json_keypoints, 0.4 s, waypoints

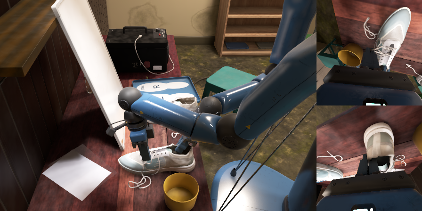R 394 15 57, 42 6 -91, -12 99 1, 8. L 489 143 118, -24 9 -97, 24 -96 -15, 1. Base. Camera 293 772 825, 19 -78 -60, -97 -25 1
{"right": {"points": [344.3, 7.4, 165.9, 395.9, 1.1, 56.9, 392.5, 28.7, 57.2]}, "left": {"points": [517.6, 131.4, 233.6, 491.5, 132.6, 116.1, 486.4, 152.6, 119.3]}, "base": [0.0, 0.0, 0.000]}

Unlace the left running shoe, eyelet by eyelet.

{"right": {"points": [344.5, 6.2, 162.6, 395.4, 3.7, 53.5, 393.0, 23.5, 53.7]}, "left": {"points": [526.7, 142.0, 211.6, 492.2, 143.2, 96.2, 487.4, 162.6, 99.7]}, "base": [0.1, 0.0, 0.000]}
